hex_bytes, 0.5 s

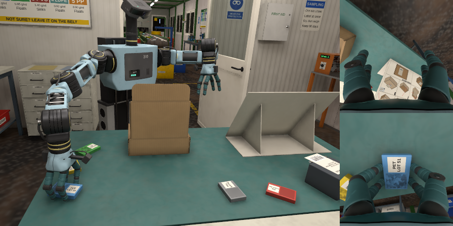R -300 471 600, 0 100 0, -10 0 -99, 50, tips 19 -32 131, 19 34 131, -19 33 131, -19 -33 131. L 212 288 1171, 10 99 -10, 69 0 72, 112, tips 19 66 131, 19 -66 131, -19 -66 131, -19 66 131. Base. Camera 1347, 1 34 94, 100 -4 0

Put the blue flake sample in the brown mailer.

7F8800621800800800AFA8008008008008008008008008008008008008048017FE800800800000800800800800800800800800800800800800800800800
